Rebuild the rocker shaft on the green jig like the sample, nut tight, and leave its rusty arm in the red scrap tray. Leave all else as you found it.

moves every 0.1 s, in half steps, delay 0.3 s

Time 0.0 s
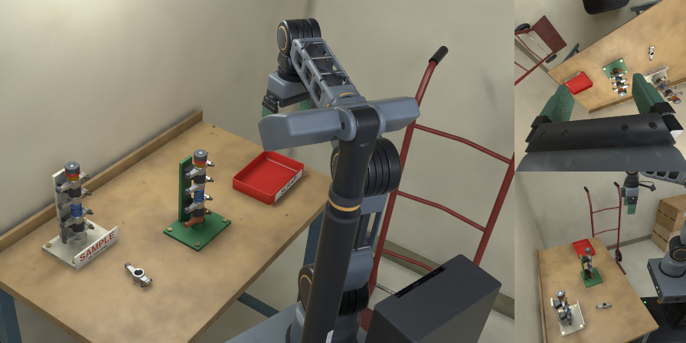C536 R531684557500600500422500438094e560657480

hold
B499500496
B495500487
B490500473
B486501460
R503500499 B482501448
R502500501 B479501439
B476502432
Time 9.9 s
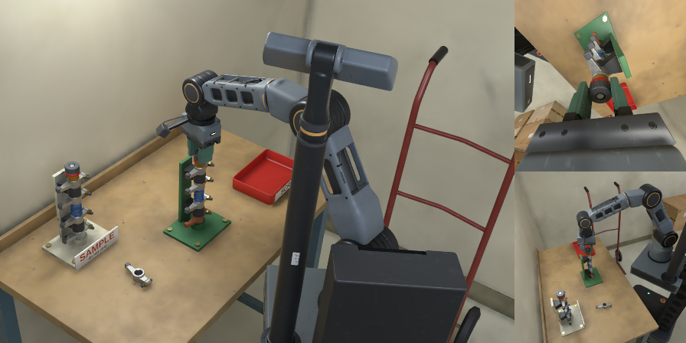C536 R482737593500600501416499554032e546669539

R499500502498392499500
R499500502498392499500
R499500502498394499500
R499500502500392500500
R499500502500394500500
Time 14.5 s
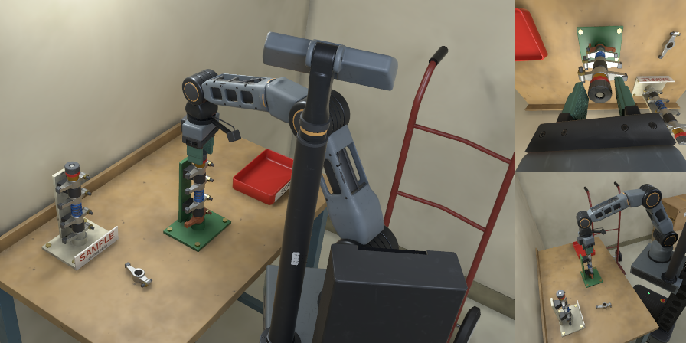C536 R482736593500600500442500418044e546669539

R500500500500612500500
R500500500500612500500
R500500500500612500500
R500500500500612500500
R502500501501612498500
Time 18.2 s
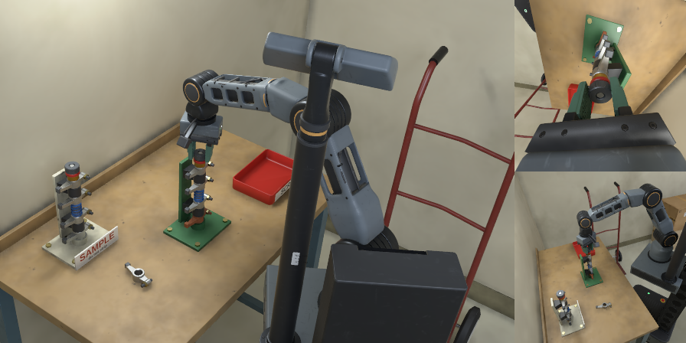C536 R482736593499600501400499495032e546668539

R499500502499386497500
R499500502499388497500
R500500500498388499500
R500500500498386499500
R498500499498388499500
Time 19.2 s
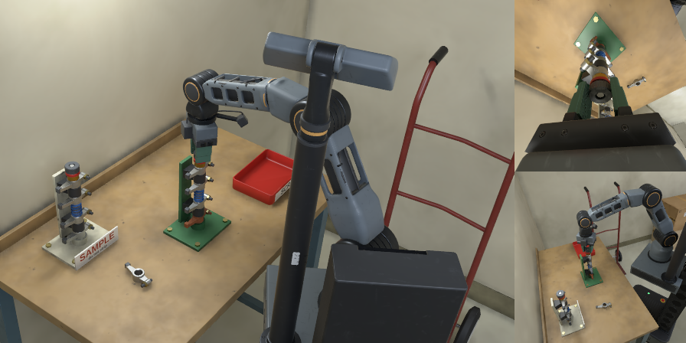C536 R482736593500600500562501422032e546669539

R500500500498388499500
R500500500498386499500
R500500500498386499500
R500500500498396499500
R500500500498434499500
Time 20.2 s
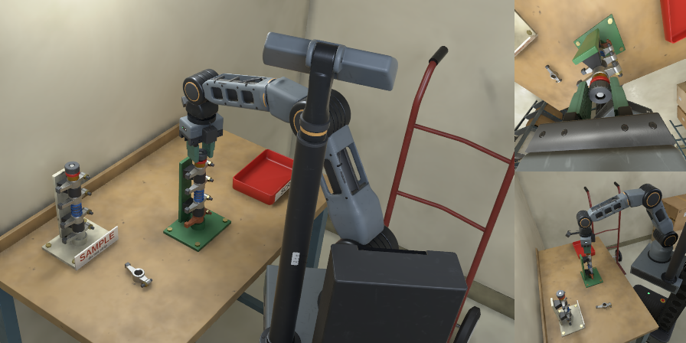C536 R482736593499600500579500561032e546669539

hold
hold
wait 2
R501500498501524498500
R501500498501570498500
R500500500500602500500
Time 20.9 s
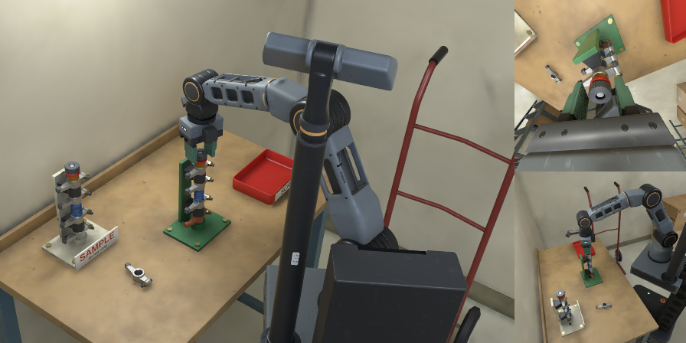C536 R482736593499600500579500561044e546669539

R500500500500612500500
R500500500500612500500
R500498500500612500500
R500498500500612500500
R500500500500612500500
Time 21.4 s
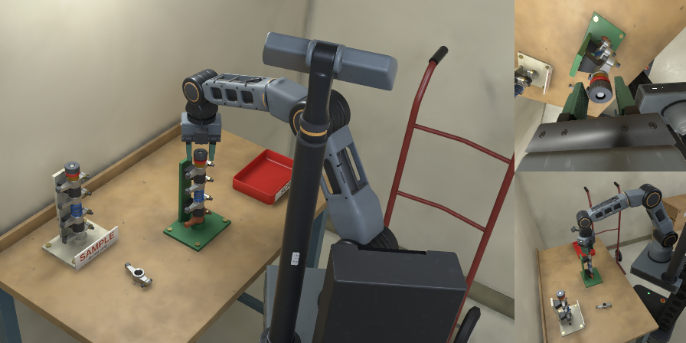C536 R482736593500600500600500490044e546669539

R500500500501612498500
R500500500501612498500
R500500500502612501500
R500500500502612501500
R500500500500614500500
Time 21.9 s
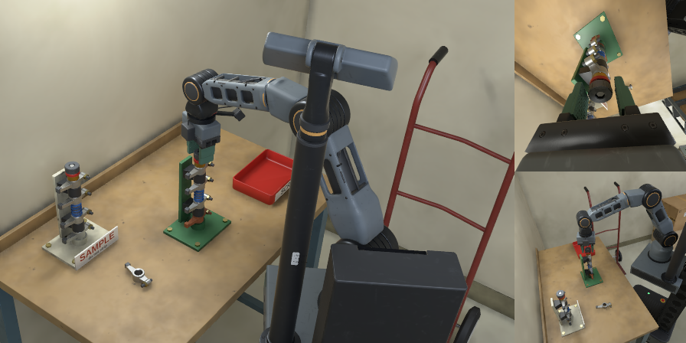C536 R482736593500600500542500409044e546669539

R500500500500612500500
R502500501500612500500
R502500501500612500500
R500500500500612500500
R500500500500612500500
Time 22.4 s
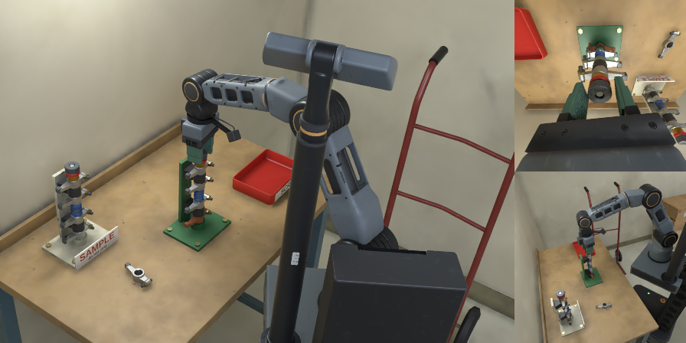C536 R482736593500600500442500418044e546669539

R500500500500610500500
R500500500501610498500
R500500500501614498500
R500500500502612501500
R500498500502612501500
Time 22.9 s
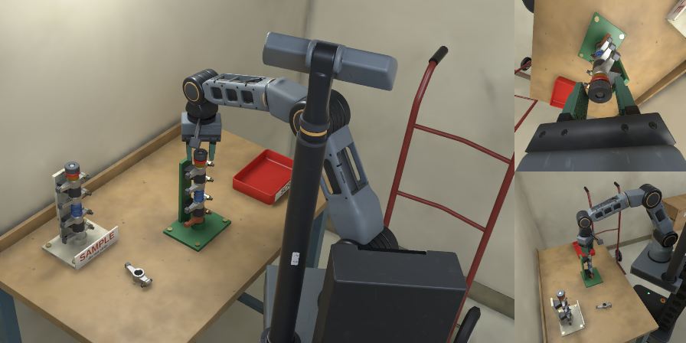C536 R482736593500600500400500509044e546669539

R501498498500614500500
R500500500500612500500
R500500500500610500500
R500500500500612500500
R500500500501612498500
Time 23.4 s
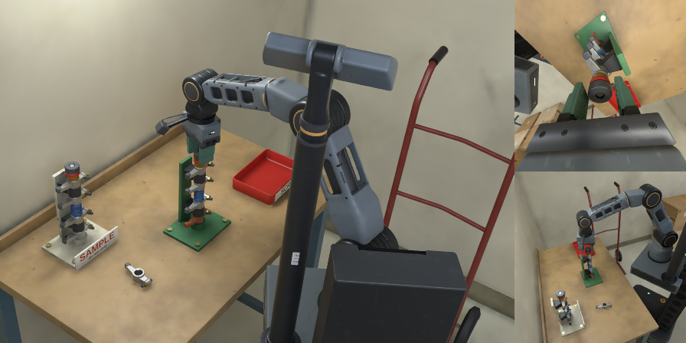C536 R482736593500600500458500591044e546669539

R500500500501586498500
R500500500502544501500
hold
R502500501500500500500
R500500500500498500460
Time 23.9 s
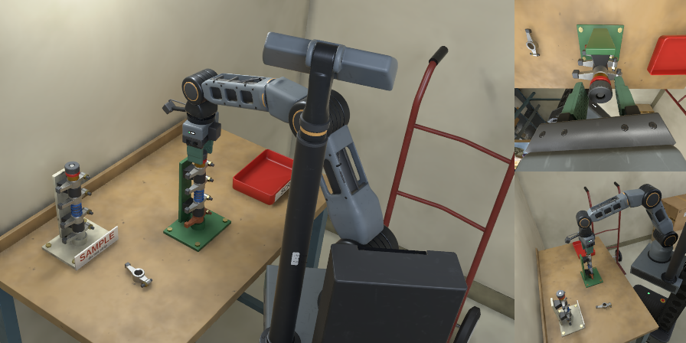C536 R482736593500600500545500589044e546669539

R500500500500500500460
R501500498500500500460
R500500500500500500461
R500500500
hold
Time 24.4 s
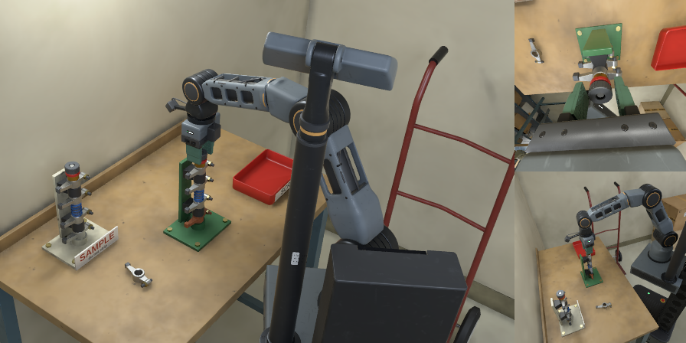C536 R482736593500600500547500588033e546669539

R500500500500474500500
R500500500500430500500
R500500500498398499500
R500500500498390499500
R500500500500388500500
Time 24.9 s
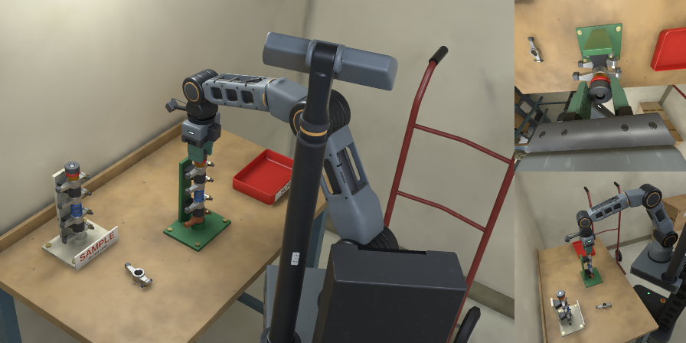C536 R482736593500600500534500594033e546669539

R500500500497388501500
R500500500497388501500
R500500500497386501500
R500500500498388499500
R500500500498388499500
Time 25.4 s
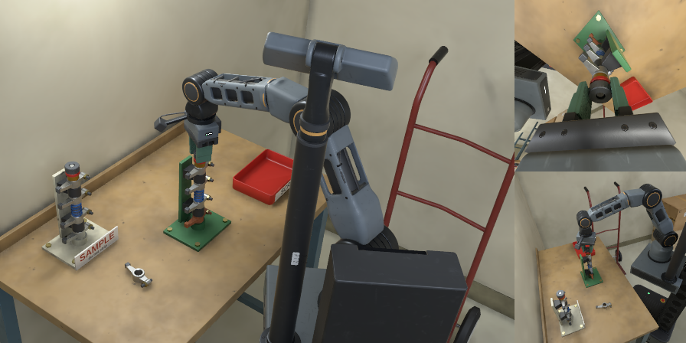C536 R482736593500600500429500571033e546669539

R500500500498386499500
R500500500498386499500
R500500500498388499500
R500500500498388499500
R499500502500388500500
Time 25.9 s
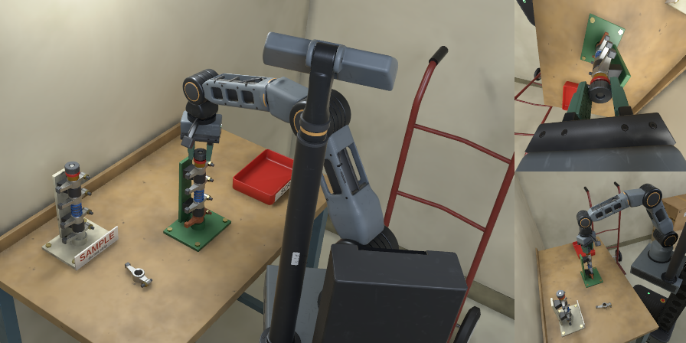C536 R482736593500600500401500484033e546669539

R499500502500386500500
R499500502500388500500
R500500500500386500500
R498500499500388500500
R498500499498386499500
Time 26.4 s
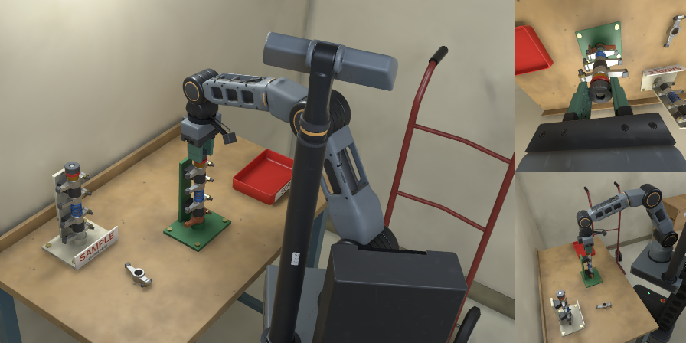C536 R482736593500600500464500407033e546669539

R498500499498386499500
R498500499497386501500
R498500499497388501500
R500500500498388499500
R500500500498388499500
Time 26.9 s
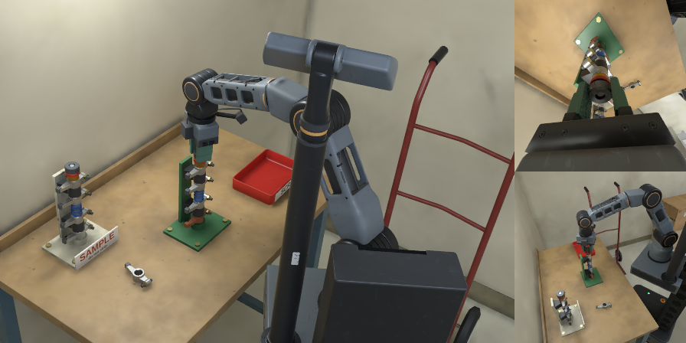C536 R482736593500600501563500422033e546669539

R500500500498388499500
R500500500498386499500
R500500500498388499500
R500500500498414499500
R500500500500458500500
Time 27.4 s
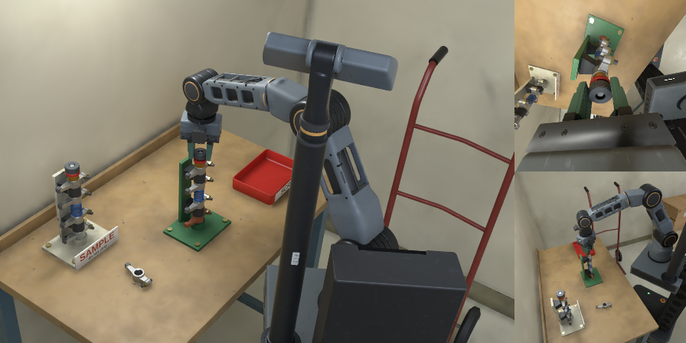C536 R482736593500600500599500515033e546669539

R500500500500488500500
hold
hold
R500500500500500500511
hold
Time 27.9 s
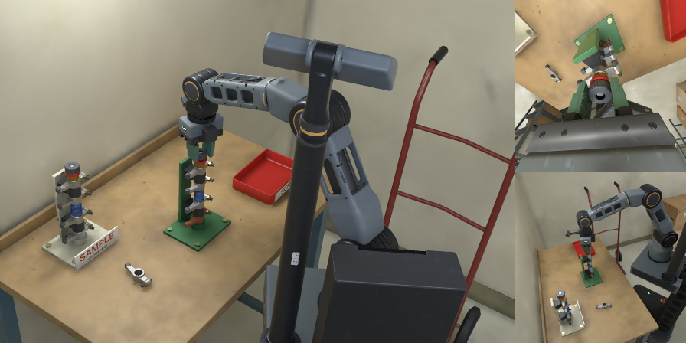C536 R482736593500600500579500561033e546669539

hold
hold
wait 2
R500500500500526500500
R500500500500570500500
R500500500500600500500
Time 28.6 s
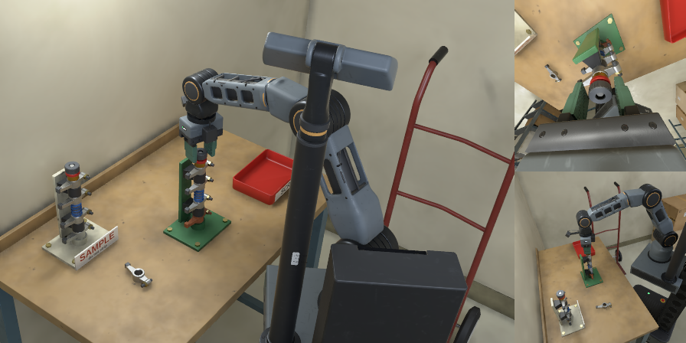C536 R482736593500600500579500561044e546669539

R500500500501612498500
R500500500501614498500
R500500500502612501500
R501498498502612501500
R501498498500612500500
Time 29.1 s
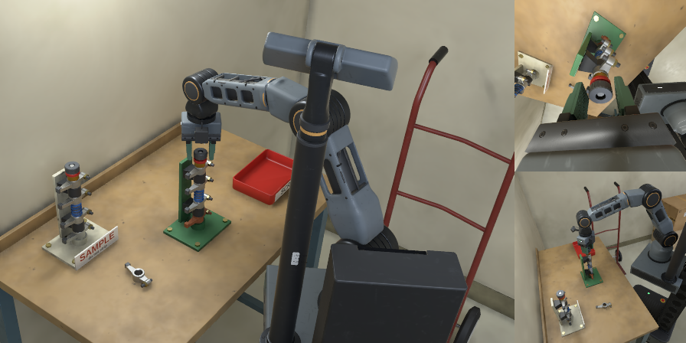C536 R482736593500600500598500480044e546669539

R500500500500614500500
R499502502500614500500
R502500501500614500500
R501500498500612500500
R500500500501610498500
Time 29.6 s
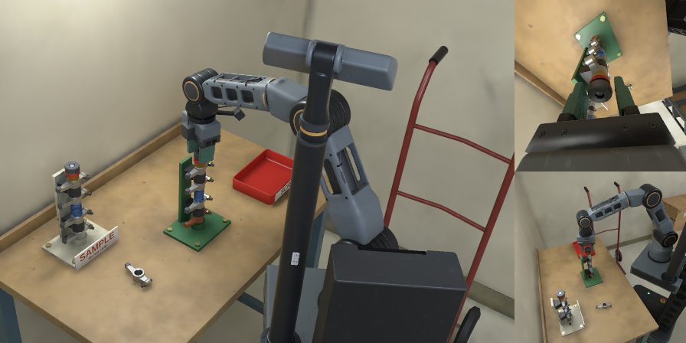C536 R482736593500600500541500409044e546669539

R500500500501612498500
R500500500500614500500
R500498500500612500500
R500498500500612500500
R500500500502612501500
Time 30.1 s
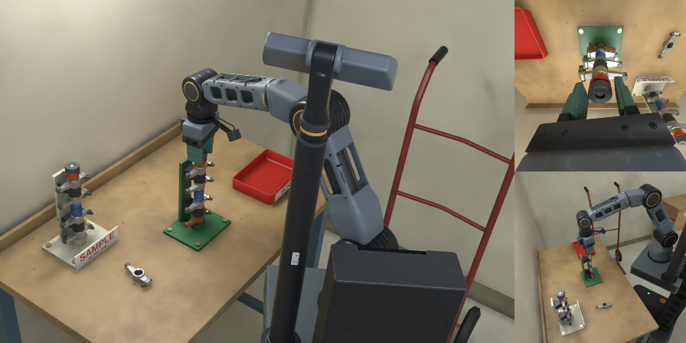C536 R482736593500600500442500418044e546669539

R500500500502612501500
R500500500500612500500
R500500500500612500500
R502500501500612500500
R503500499500612500500
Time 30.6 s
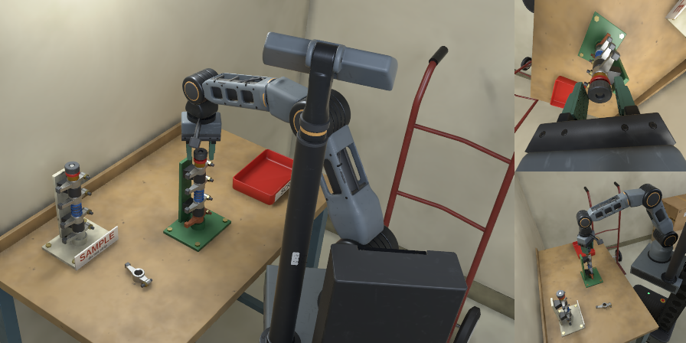C536 R482736593500600500402500520044e546669539

R500500500500612500500
R500500500501612498500
R500500500501612498500
R500500500502612501500
R500500500502612501500
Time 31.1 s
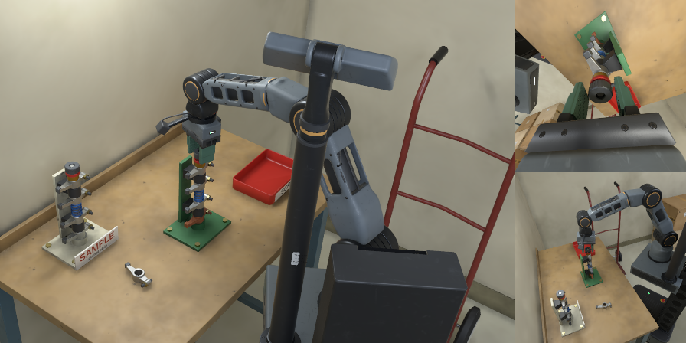C536 R482736593500600500458500591044e546669539

R500500500500590500500
R500500500500544500500
hold
R500498500500500500500
R500500500500500500460
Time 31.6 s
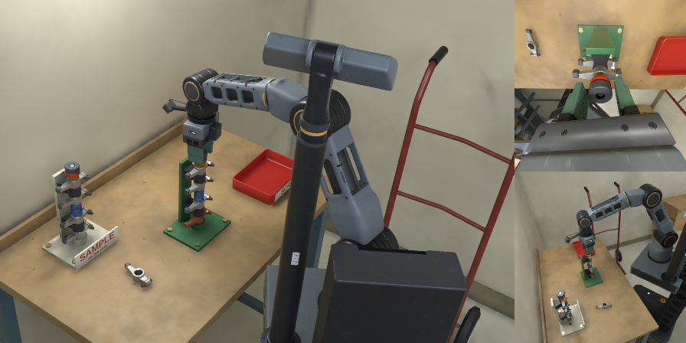C536 R482736593500600500546500589044e546669539

R500500500500500500460
R501500498500500500460
hold
R500500500500500500465
hold
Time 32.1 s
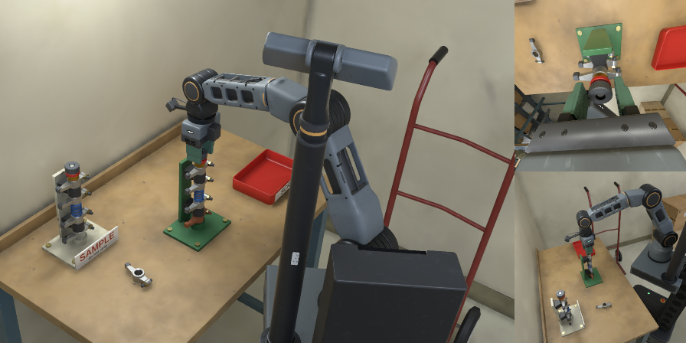C536 R482736593500600500547500588035e546669539

R500500500500474500500
R500500500500430500500
R500500500500400500500
R500500500498390499500
R500500500498386499500
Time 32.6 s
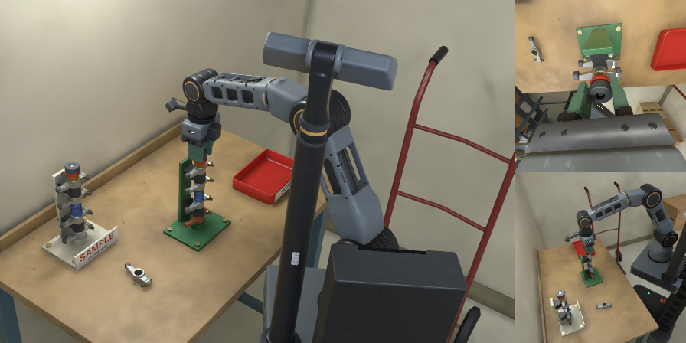C536 R482736593500600500525500597033e546669539

R500500500500386500500
R500500500498388499500
R500500500498390499500
R500500500498388499500
R500500500498388499500
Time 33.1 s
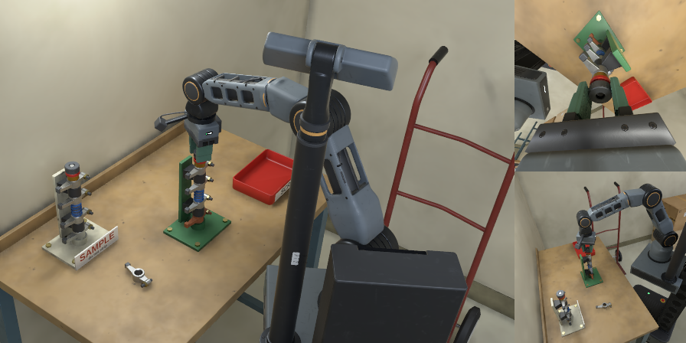C536 R482736593500600501437499577033e546669539

R500500500498386499500
R500500500498388499500
R500500500498388499500
R500500500498388499500
R500500500498386499500
